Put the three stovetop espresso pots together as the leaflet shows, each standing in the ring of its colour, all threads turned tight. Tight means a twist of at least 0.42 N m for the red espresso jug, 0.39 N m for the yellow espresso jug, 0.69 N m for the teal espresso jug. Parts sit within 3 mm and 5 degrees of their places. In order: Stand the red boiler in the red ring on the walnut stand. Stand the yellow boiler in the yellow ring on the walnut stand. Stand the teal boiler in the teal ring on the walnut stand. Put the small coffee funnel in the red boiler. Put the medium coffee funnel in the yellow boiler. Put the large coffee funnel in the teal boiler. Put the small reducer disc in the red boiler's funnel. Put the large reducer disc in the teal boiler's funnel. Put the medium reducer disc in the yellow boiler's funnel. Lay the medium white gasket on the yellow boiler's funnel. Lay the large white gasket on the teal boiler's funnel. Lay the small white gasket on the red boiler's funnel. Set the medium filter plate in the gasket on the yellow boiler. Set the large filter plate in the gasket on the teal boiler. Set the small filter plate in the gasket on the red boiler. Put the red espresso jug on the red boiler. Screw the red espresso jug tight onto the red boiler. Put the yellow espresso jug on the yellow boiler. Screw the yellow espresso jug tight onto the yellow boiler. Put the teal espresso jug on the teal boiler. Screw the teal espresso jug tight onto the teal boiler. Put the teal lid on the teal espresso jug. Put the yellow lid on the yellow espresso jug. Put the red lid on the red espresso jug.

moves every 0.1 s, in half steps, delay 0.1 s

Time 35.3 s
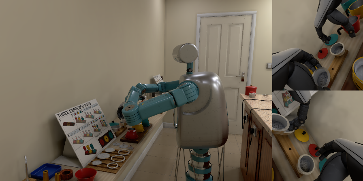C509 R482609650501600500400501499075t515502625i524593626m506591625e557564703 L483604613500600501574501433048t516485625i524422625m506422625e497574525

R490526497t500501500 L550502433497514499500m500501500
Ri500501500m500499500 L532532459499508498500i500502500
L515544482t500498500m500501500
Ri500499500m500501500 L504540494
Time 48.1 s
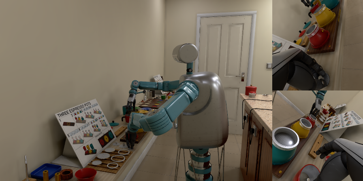C509 R492608680500600499467499406087t515495625i524598626m506597626e567563710 L494632561500600500545500411005t515466625i524446626m506444626e525567472

R491512510503484501500
Li499501499
hold
hold
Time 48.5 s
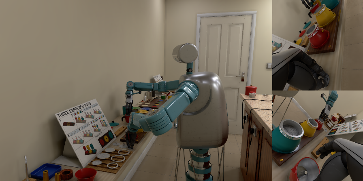C509 R489611682500600500482500402087t515495625i524598626m506597626e560563705 L494631561500600500545500411005t515466625i524447626m506444625e525567472

L500484500
L499464503
L500442511
L501426525
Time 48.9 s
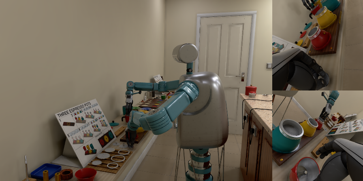C509 R489611682500600500482500402087t515495625i524598626m506597626e560563705 L493628562500600500545500411005t515465625i524447626m506444625e525566472

L501428555
L501440585
L500454600e423532588
Re498492501 L500462604e424526596
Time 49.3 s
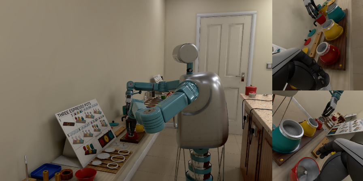C509 R489611682500600500482500402087t515495625i524598626m506597626e560563705 L494613573500600500545500411005t515465625i524447626m506444625e516568479

L502474599
L503486589
L502506557
L500522523
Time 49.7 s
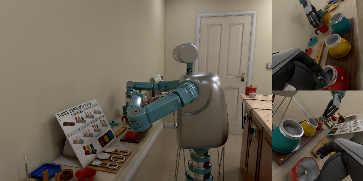C509 R489610682500600500482500402087t515495625i524598626m506597626e560562705 L494607594500600499545499411005t515465625i524447626m506444625e503573501

L501520502
hold
hold
hold
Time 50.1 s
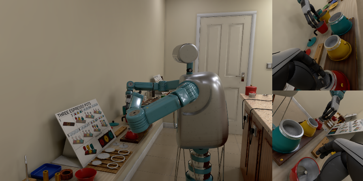C509 R489611682500600500482500402087t515495625i524598626m506597626e560562705 L494611597500600500545500411005t515465625i524447626m506444625e503575503

L499508503
L498514505
L498516505
L499514503t500498500
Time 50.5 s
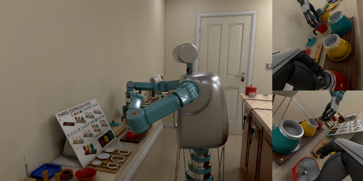C509 R489611682500600500482500402087t515495625i524598626m506597626e560562705 L494613597500600500545500411005t515465625i524447626m506444625e503576504

L500510500t500499500i500501500m500501500
L502506499t500501500i500499500m500499500
Lt500501500i500498500m500498500
L500500500t500502500i500498500m500497500
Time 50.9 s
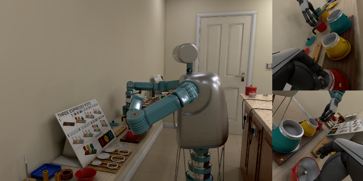C509 R489611682500600500482500402087t515495625i524598626m506597626e560562705 L494614598500600500545500411006t515466625i524446626m506444625e503577504

Lt500503500i500497500m500497500
Lt500504500i500497500m500497500
Lm500497500
Lt500504500m500497500
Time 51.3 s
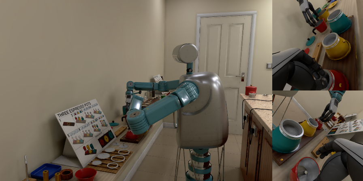C509 R489611682500600500482500402087t515495625i524598626m506597626e560562705 L494614598500600500545500411011t515468624i524444626m506441625e503577504

Li500498500
hold
Lt500504500i500497500
L502502499m500499501
hold
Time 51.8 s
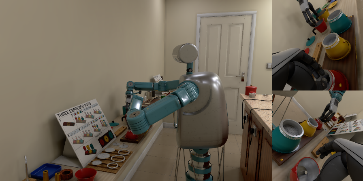C509 R489611682500600500482500402087t515495625i524598626m506597626e560562705 L494614598500600500545500411013t515469624i523443625m506439625e503577504

Lt501501500i500497500
Lt501500500i500498500
hold
L500494500
L500480500
L494474483
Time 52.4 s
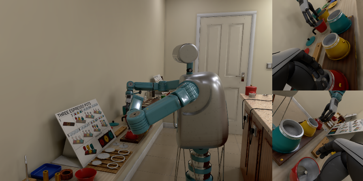C509 R489611682500600500482500402087t515495625i524598626m506597626e560562705 L494614597500600500545500411014t515469624i523441625m506439625e503577504

L481484449t500501501i500497501m500498500
L469502422500498500500t500502501i501495501m500497500
L464522407i501495500m500496500
L464534407
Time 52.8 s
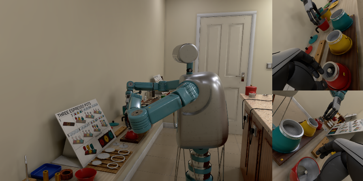C509 R489611682500600500482500402087t515495625i524598626m506597626e560562705 L491611588500600500545500411018t515470624i523438626m506437626e506573494

L467542414t500501500
L475542437i500499500
L488540468500498500500
L497530491
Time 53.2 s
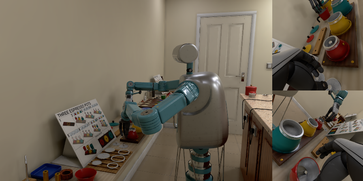C509 R489611682500600500482500402087t515495625i524598626m506597626e560562705 L484619570500600500545500411022t515471624i524435625m506434626e516569480

hold
hold
hold
hold
hold
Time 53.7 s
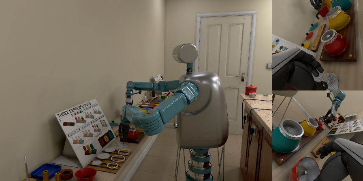C509 R489611682500600500482500402087t515495625i524598626m506597626e560562705 L483623569500600500546500411022t515472624i524435625m506434626e517570479

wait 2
L498510501500502500500
L497522499e498500501
L499528498
L499526498t500497500i500503500m500504500
